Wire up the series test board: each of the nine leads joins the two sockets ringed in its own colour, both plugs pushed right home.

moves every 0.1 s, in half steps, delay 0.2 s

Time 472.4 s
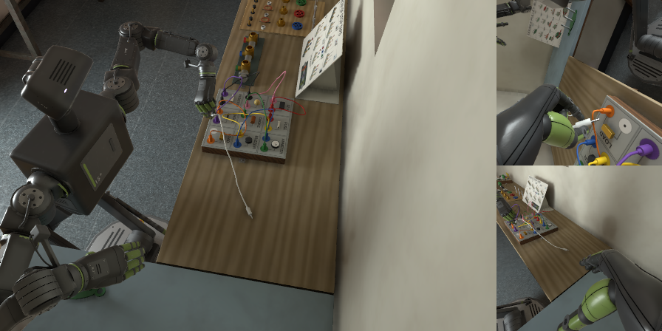C554 R426716343483587547594500534096t515488623i521606624m504606625r487607622l472604602e362731301 L472773508542588476547502588001t515464624i516441625m506455563r489457557l478459551e399730563

L495526510480502468500
L496526509481500470500
L496526505485500472500
L498526504488502477500
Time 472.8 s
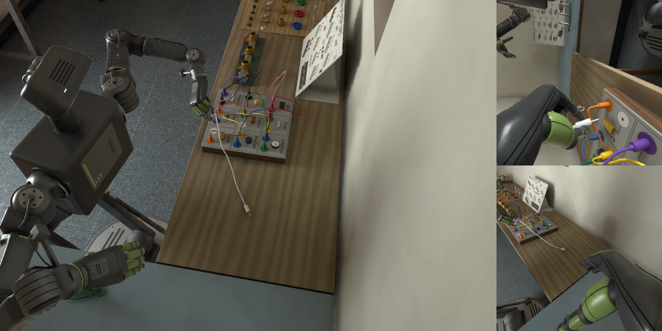C554 R426716343483587547594500534096t515488623i521606624m504606625r487607622l472604602e362731301 L471778510561571465548503588001t515464624i516441625m506455563r489457557l478459551e385736561

L499528506493502485500
L500530504497500495500
L501530502
L501522502500500500500
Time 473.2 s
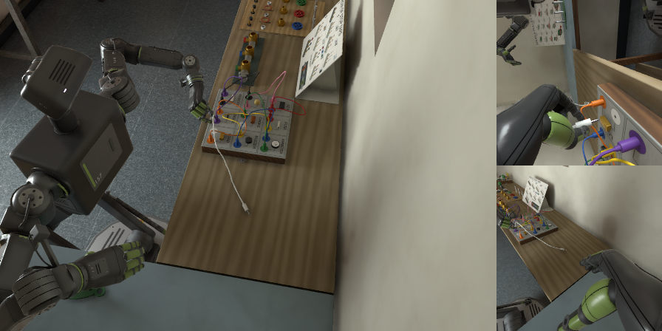C554 R426716343483587547594500534096t515488623i521606624m504606625r487607622l472604602e362731301 L470784511571558459548502587001t515464624i516441625m506455563r489457557l478459551e378744557

L501510502
hold
hold
hold
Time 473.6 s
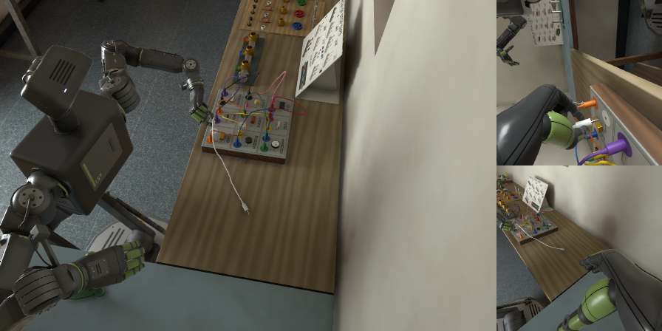C554 R426716343483587547594500534096t515488623i521606624m504606625r487607622l472604602e362731301 L471788511571557459548502588001t515464624i516441625m506455563r489457557l478459551e379745557

hold
hold
L502500499
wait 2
L503506501493500493500
L501514502486502485500
L501514502487502487500
L500510500493500493500
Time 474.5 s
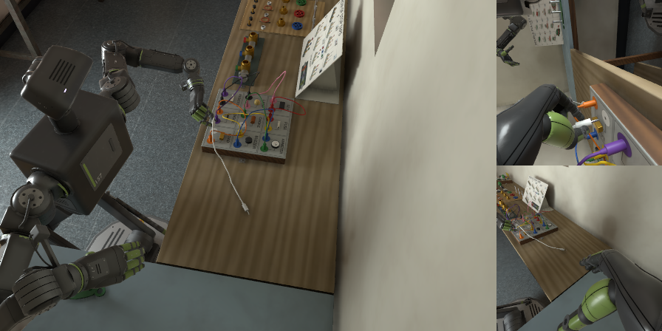C554 R426716343483587547594500534096t515488623i521606624m504606625r487607622l472604602e362731301 L471788511572555458548503587001t515464624i516441625m506455563r489457557l478459551e378747557

L500506500496500498500
hold
hold
hold
